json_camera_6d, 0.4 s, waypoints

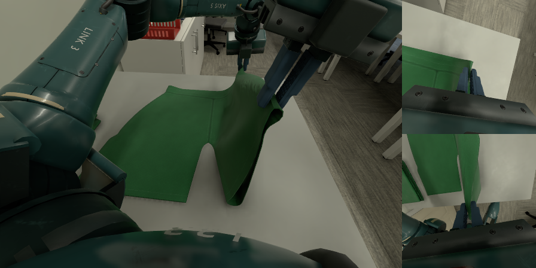R 93 -47 232, -25 67 70, 96 25 11, 11. L 144 -234 617, 13 40 91, 99 1 -14, 7. Base. Head 35 45. Camera 1175, 0 -71 -71
{"right": {"position": [0.093, -0.047, 0.232], "rotation": [0.100, -0.701, 0.706, 0.962, 0.249, 0.112], "gripper": 0.011}, "left": {"position": [0.144, -0.234, 0.617], "rotation": [0.066, -0.916, 0.397, 0.990, 0.010, -0.142], "gripper": 0.007}, "base": [0.000, 0.000, 0.000], "head": [0.609, 0.785]}

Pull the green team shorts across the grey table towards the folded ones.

{"right": {"position": [0.093, -0.047, 0.232], "rotation": [0.099, -0.701, 0.706, 0.962, 0.249, 0.112], "gripper": 0.007}, "left": {"position": [0.144, -0.234, 0.617], "rotation": [0.066, -0.916, 0.396, 0.990, 0.010, -0.142], "gripper": 0.007}, "base": [0.000, 0.000, 0.000], "head": [0.609, 0.785]}
